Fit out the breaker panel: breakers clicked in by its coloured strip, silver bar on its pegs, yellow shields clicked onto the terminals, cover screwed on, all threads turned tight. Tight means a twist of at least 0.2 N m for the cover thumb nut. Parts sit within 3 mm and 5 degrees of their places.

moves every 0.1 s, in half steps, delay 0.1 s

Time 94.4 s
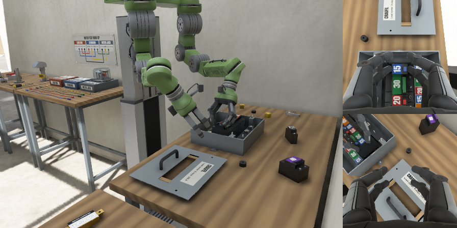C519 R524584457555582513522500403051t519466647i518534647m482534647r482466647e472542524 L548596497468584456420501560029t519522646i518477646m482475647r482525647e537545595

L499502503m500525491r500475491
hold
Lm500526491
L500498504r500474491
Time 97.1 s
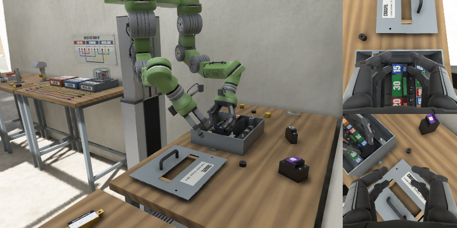C519 R525584457555582513522500403051t519466647i518534647m482534647r482466647e472542524 L548598497468584457420501560044t519530647i518471647m482474647r482525647e537546595

Lt500514500i500484500m500497498r500507499
L501492506m500492500r500511500
L499478505m500488501r500514501
L501460506m500482502r500517502
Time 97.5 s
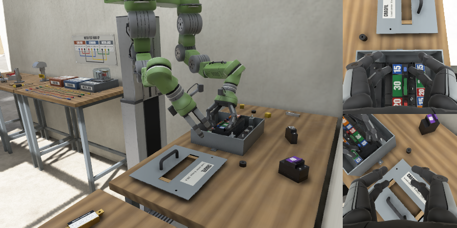C519 R524584457555582513522500403051t519466647i518534647m482534647r482466647e472542524 L548598497468584456420501560081t519548647i518452647m482471644r482531645e537546595

L518458515502500499500m500484502r500514502
L539466530504498500500m500488501
L562476549508496498500r500505500
L582484563510496497500
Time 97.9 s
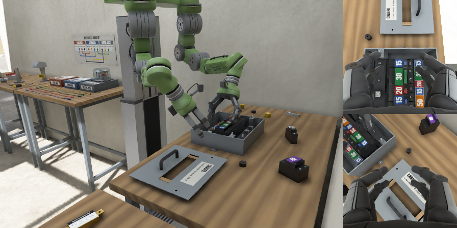C519 R524584457555582513522500403051t519466647i518534647m482534647r482466647e472542524 L552590500469585457420501560083t519549647i518450647m482453647r482548647e538542596

L589492568511494496500
L589494568513494495500
L589496568513494495500
L591496567513494495500
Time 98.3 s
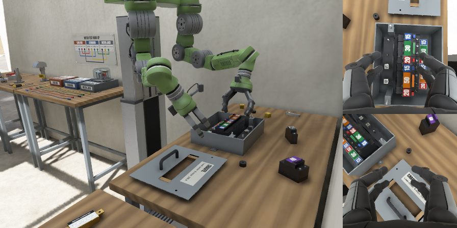C519 R525584458555582513522500403051t519466647i518534647m482534647r482466647e472542524 L571587514473589463417499556084t519550647i518450647m482451647r482550647e542539599

L591500567515494494500
L591500567514492492500
L589502568514492492500
L589502568515492491500
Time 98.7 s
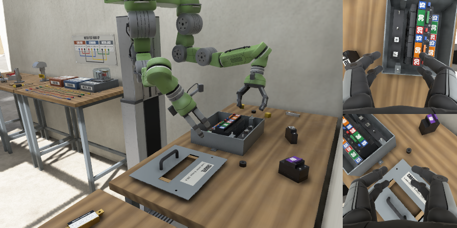C519 R525584457555582513522500403051t519466647i518534647m482534647r482466647e472542524 L591587528479593470415497552084t519550647i518450647m482451647r482550647e548537599

L591502567515492491500
L591504567514492492500
L589506568514492492500
L589506568514490489500
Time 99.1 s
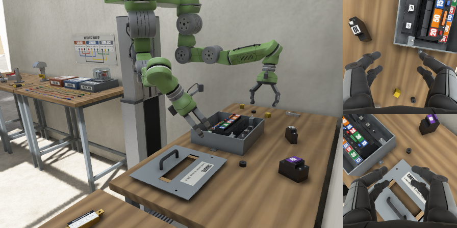C519 R525584458555582513522500403051t519466647i518534647m482534647r482466647e472542524 L611588543485597479411496546084t519550647i518450647m482451647r482550647e557534599

L588508566514492489500
L590508565513492490500
L590510565513492490500
L588514566513492490500
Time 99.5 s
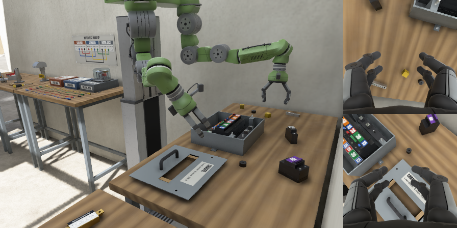C519 R525584458555582513522500403051t519466647i518534647m482534647r482466647e472542524 L631590558492599488409497540084t519550647i518450647m482451647r482550647e567533600

L590518565511492491500
L590520565510492489500
L584524564510494489500
L580530560508494490500
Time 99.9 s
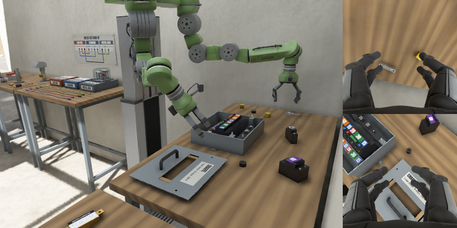C519 R525584458555582513522500403051t519466647i518534647m482534647r482466647e472542524 L651594572498600496406499535084t519550647i518450647m482451647r482550647e580531601

L565538547507496491500
L548546534507496491500
L527546519
L509540507
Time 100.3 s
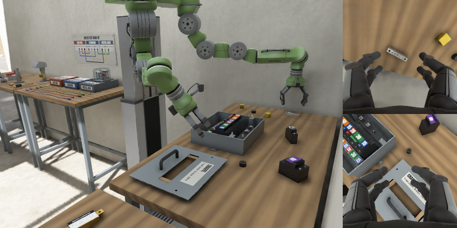C519 R525584458555582512522500403051t519466647i518534647m482534647r482466647e472542524 L666603583502600502405501531084t519550647i518450647m482451647r482550647e590531602

L498526501
hold
hold
Le500524496
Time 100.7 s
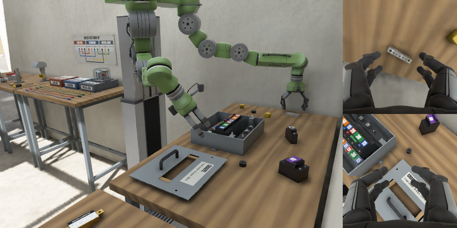C519 R525584458555582513522500403051t519466647i518534647m482534647r482466647e472542524 L667609584503600503405502531084t519550647i518450647m482451647r482550647e592532603

Le502524499
hold
Re501498497 Le501514497
L497498499
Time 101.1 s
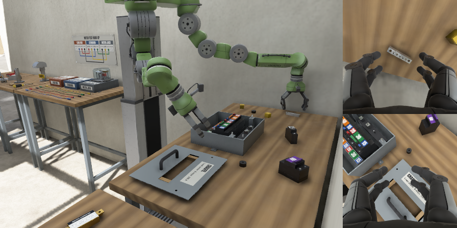C519 R525584458555582513522500403051t519466647i518534647m482534647r482466647e472542524 L667609584503600503405502531084t519550647i518450647m482451647r482550647e591534603

hold
Lt500491500i500499500m500507500r500501500
Lt500472500m500521500
Lt500469500
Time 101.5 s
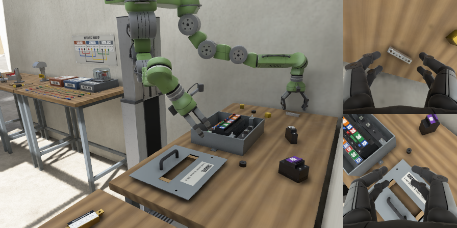C519 R525584458555582513522500403051t519466647i518534647m482534647r482466647e472542524 L667609584504600502405503531082t519548647i518450647m482452647r482550647e591536603

Lt500471499m500519500
Lt500476497m500517499
Lm500517499
Lm500517498
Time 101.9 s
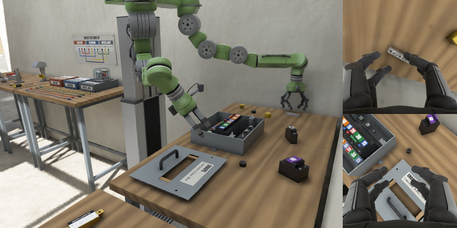C519 R525584458555582513522500403051t519466647i518534647m482534647r482466647e472542524 L667609584504600502405503531046t519511646i518449647m482475647r482551647e591536603

Lm500517497
Lm500512497
hold
hold
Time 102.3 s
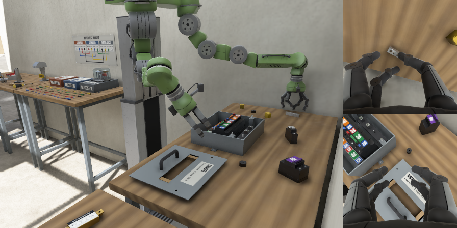C519 R525584458555582513522500403051t519466647i518534647m482534647r482466647e472542524 L667609584504600502405503531037t519502644i518449647m482495644r482551647e591536603

hold
hold
L496498500
hold
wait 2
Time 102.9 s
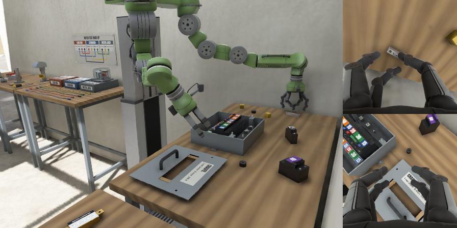C519 R525584458555582513522500403051t519466647i518534647m482534647r482466647e472542524 L667609584504600502405503531037t519502644i518449647m482497643r482551647e591536603

L497512499
L497526499501500502500
L497532499
L500530500
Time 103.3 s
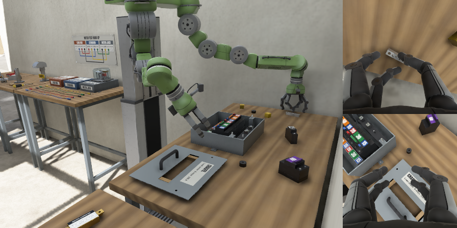C519 R525584458555582513522500403051t519466647i518534647m482534647r482466647e472542524 L667613584503600503405502531037t519502644i518449647m482497643r482551647e592536602

L498522501
L497514502
hold
L497500502
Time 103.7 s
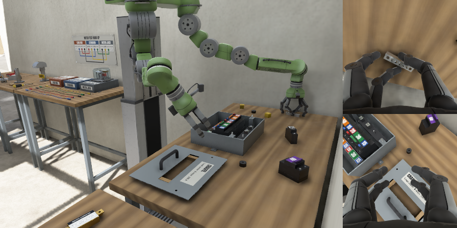C519 R525584458555582513522500403051t519466647i518534647m482534647r482466647e472542524 L667618584502600503405501531037t519502644i518449647m482497643r482551647e593537602

hold
hold
Li500510500r500492500
Li500512500r500487500
L497498499i500511500
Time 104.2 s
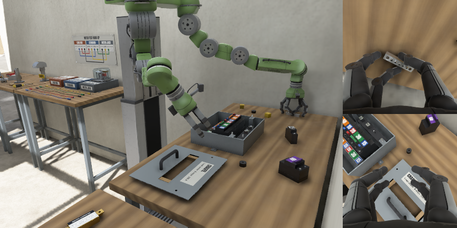C519 R525584458555582513522500403051t519466647i518534647m482534647r482466647e472542524 L667618584503600503405502531033t519502644i518454647m482497643r482547647e593537602

Li500506500
Li500505500r500495500
Li500508499r500492499
Li500510499r500489499
Li500512499r500487499
Li500513499
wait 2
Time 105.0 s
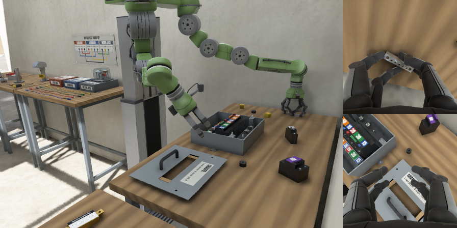C519 R525584458555582513522500403051t519466647i518534647m482534647r482466647e472542524 L667618583503600503405502531026t519502644i518460647m482497643r482540647e593537602

L498492501
L498484501
L498474501
L497466502
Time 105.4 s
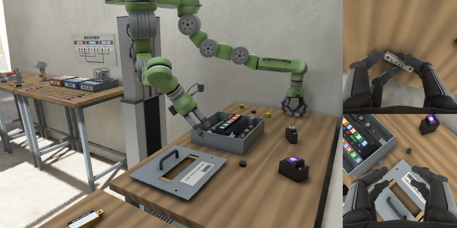C519 R525584458555582513522500403051t519466647i518534647m482534647r482466647e472542524 L667616583503600503405502531026t519502644i518460647m482497643r482540647e593536602

L498460501
L497460502
L497472499
L497490499502500499500
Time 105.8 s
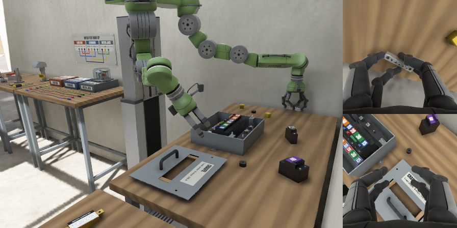C519 R525584458555582513522500403051t519466647i518534647m482534647r482466647e472542524 L667608583503600503405502531026t519502644i518460647m482497643r482540647e591535602

L498498501
hold
L496494500
L489474493500504500500
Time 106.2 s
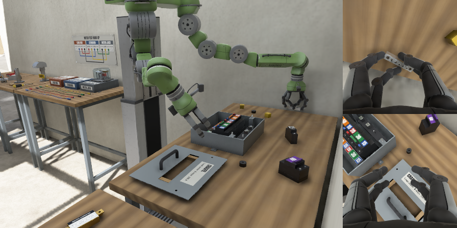C519 R525584458555582513522500403051t519466647i518534647m482534647r482466647e472542524 L667608583503600504405502531026t519502644i518460647m482497643r482540647e591535602

L475454482500510500500e479502496
L454448462498516501500e463512489
L435454445498522501500
L422464432500526500500
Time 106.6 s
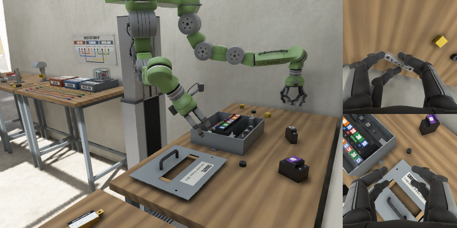C519 R525584458555582513522500403051t519466647i518534647m482534647r482466647e472542524 L661599577504600502408503540026t519502644i518460647m482497643r482540647e586536601

L417472426501528502500
L416478424501532502500
L416482424500534500500
L413484424499534503500
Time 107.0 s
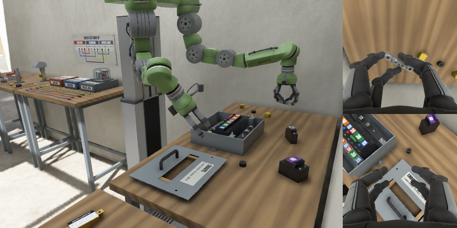C519 R525584458555582513522500403051t519466647i518534647m482534647r482466647e472541524 L643593561505600502419503559026t519502644i518460647m482497643r482540647e574539596

L413486424499536503500
L415490423500538500500
L413492424500538500500
L414492425499538503500e465506476
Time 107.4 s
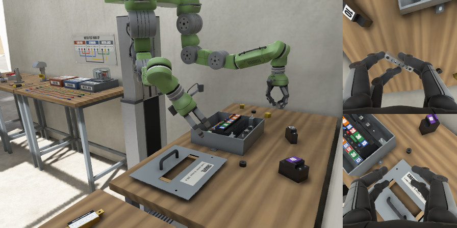C519 R525584458555582513522500403051t519466647i518534647m482534647r482466647e472541524 L625591544506600501438503579026t519502644i518460647m482497643r482540647e563541592

L416494424499536503500e469506474
L416496424500536500500e469502472
L416494424500536500500e469498472
L415496427500536500500e473498470
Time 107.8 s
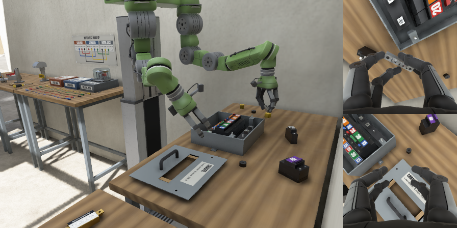C519 R525584458555582513522500403051t519466647i518534647m482534647r482466647e472542524 L606590527506600500463503593026t519502644i518460647m482497643r482540647e555542587

Re501500497 L414498425500534500500e475500466
L417500426500532500500
L417502426500532500500
L417504426500530500500
